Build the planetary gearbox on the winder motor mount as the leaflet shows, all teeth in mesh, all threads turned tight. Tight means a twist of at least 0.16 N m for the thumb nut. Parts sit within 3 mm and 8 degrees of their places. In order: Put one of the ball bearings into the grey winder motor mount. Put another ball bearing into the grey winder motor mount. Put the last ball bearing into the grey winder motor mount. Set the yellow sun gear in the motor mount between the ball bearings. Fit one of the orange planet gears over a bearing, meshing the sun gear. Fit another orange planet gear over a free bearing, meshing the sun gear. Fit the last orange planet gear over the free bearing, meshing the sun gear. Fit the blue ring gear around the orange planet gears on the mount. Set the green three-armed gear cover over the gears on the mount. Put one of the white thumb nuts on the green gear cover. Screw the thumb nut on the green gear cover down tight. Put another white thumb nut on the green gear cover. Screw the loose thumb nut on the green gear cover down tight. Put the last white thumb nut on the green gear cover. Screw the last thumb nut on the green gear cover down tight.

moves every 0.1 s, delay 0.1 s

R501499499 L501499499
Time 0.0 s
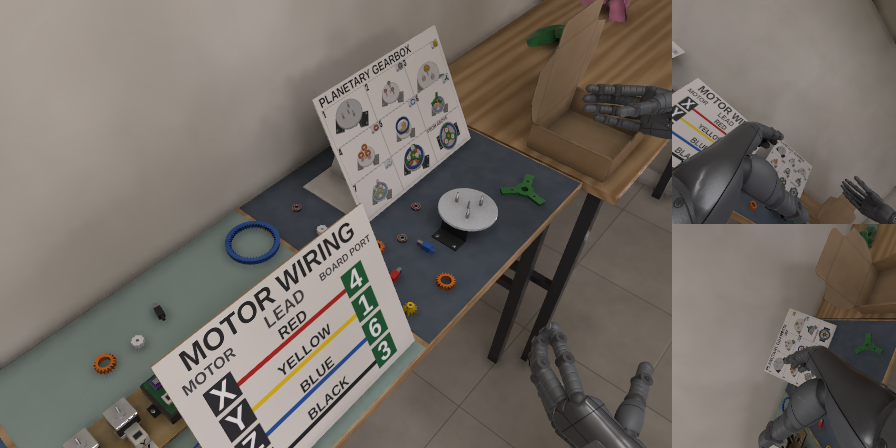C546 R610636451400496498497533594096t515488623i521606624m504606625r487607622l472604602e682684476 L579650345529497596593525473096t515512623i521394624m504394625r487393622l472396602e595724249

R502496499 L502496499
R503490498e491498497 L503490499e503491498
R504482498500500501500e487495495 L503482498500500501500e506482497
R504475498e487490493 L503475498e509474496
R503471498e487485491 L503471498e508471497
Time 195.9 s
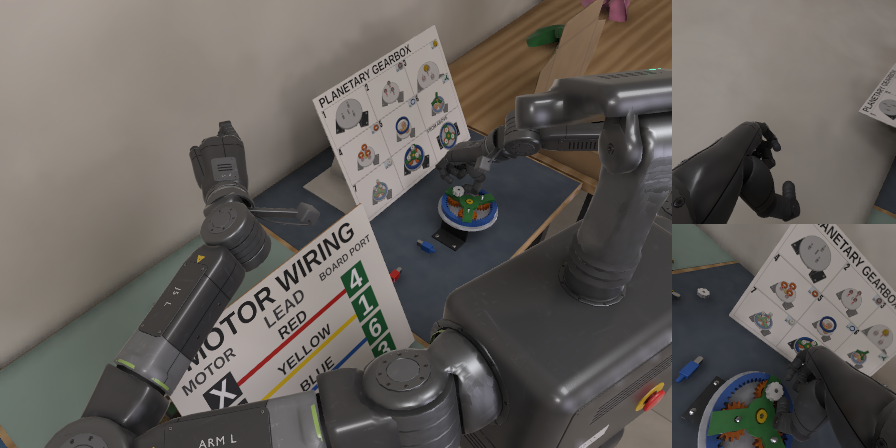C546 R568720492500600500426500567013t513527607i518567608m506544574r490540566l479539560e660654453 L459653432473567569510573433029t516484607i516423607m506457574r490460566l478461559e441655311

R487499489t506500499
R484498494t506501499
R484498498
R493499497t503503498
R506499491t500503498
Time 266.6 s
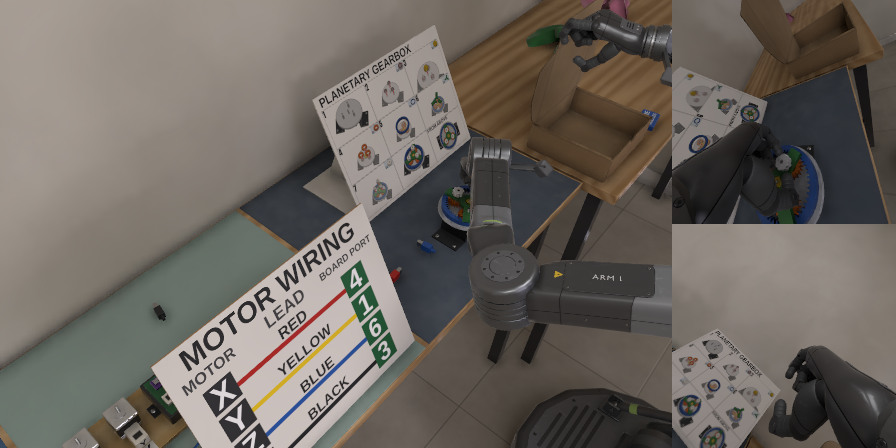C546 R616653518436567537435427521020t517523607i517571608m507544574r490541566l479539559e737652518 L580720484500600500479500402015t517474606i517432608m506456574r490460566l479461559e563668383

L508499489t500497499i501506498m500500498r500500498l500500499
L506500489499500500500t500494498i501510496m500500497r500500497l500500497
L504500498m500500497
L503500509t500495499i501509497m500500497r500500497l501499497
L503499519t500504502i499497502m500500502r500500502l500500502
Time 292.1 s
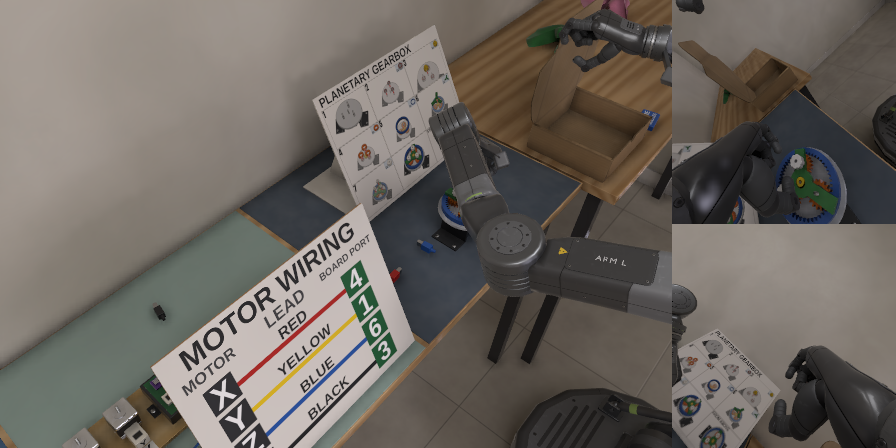C546 R616653518436567537436427521020t517523607i517571608m507544574r490541566l479539559e737652518 L577711485499600500426500432022t517479606i517427607m507456574r490460566l478461559e567665395

L480496493500480500500e490495481
L480497494500480500500e491495481
L480497494501479500500
L480497494501479500500
L480497494500480500500
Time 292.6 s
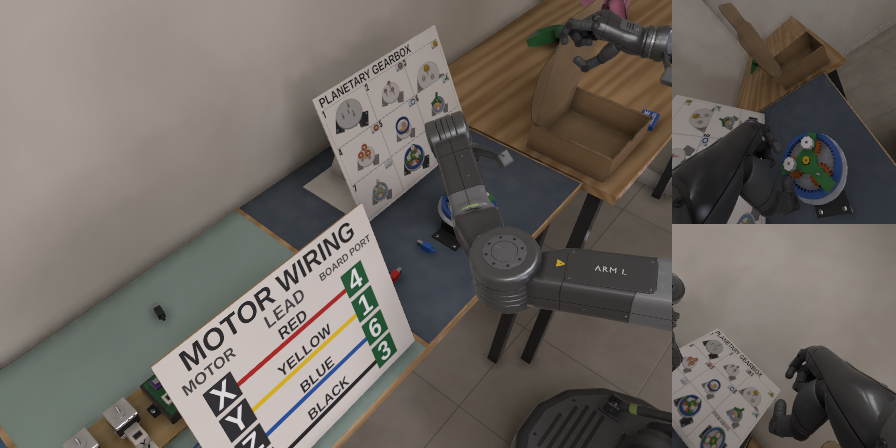C546 R616653518436567537435427521020t517523607i517571608m507544574r490541566l479539559e737652518 L567709482499600501453500412022t517479606i517427607m507456574r490460566l478461559e563663386

L479497494500480500500
L479497494500479500500
L480497493500479500500
L480497494500479500500
L480497494500480500500e496492491
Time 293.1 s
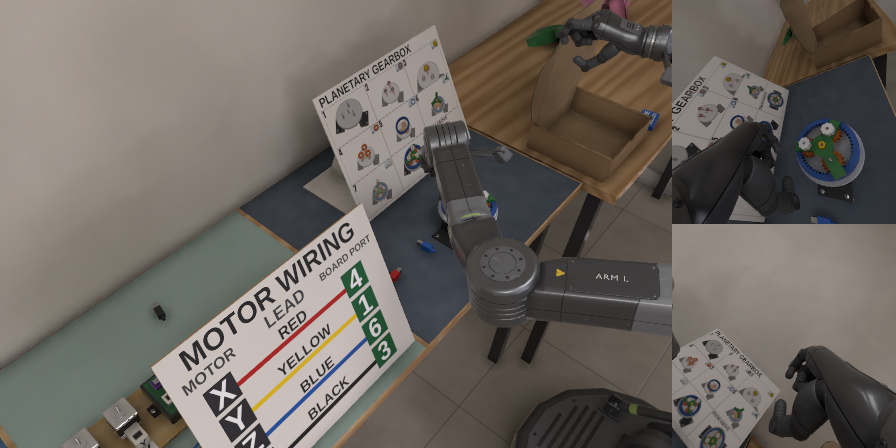C546 R616653518436567537435427521020t517523607i517571608m507544574r490541566l479539559e737652518 L557709480499600500486500401022t517479606i517427607m507456574r490460566l478461559e560661379

L480496494500480500500
L480496494500479500500
L480497494501479500500
L479498494501479500500
L477500493500479500500
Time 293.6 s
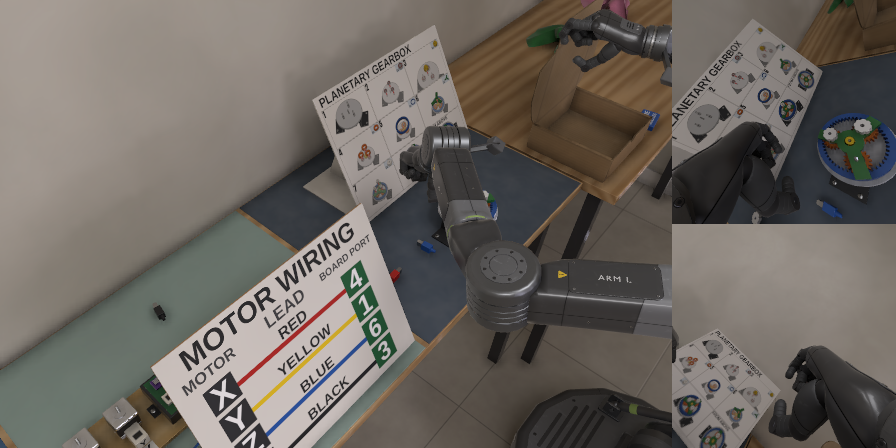C546 R616653518436567537435427521020t517523607i517571608m507544574r490541566l479539559e737652518 L547708477500600500520501402022t517479606i517427607m507456574r490460566l478461559e558658375

L476503493500479500500
L474507492500479500500
L472510492500480500500
L471511492500480500500
L470511492500480500500e501500506
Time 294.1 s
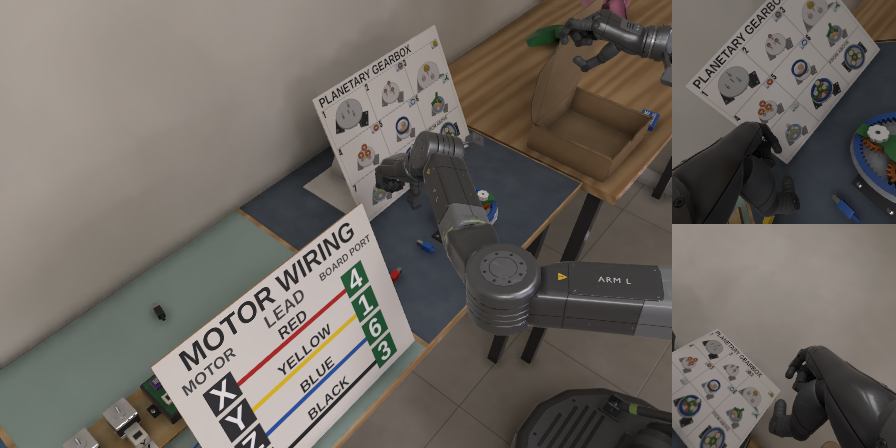C546 R616653518436567537435427521020t517523607i517571608m507544574r490541566l479539559e737652518 L535711474500600500552500414022t517479606i517427607m507456574r490460566l478461559e558659374

L471512492500480500500
L470511492500479501500
L470512492500479501500
L470512491500479500500
L470512491500480500500
